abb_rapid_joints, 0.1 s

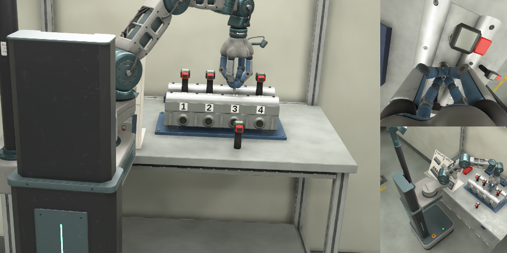R joints 12 35 35 70 0 75 155, 541 -375 162, 0 0 -100, -93 38 0, 3, tips 0 -11 156, 11 0 157, 0 11 156, -11 0 157. Torso joints 578. Base. Camera -1333 -370 660, 94 7 -33, 9 -100 4
MoveAbsJ [12.1,34.6,35.2,69.8,0.3,75.2,155.0], vmax, fine, tool0;
g_MoveTo 2.6;
Set_thumb [0.0,-10.9,155.6];
Set_index [11.0,0.0,156.6];
Set_middle [0.0,10.7,156.3];
Set_ring [-10.6,0.0,156.6];
Set_torso [578.1];
Set_base [0.0,0.0,0.0];

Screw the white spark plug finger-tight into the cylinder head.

MoveAbsJ [12.2,34.6,35.2,69.9,0.3,75.1,154.9], vmax, fine, tool0;
g_MoveTo 0.0;
Set_thumb [0.0,-12.0,155.7];
Set_index [12.1,0.0,156.6];
Set_middle [0.0,11.8,156.3];
Set_ring [-11.7,0.0,156.6];
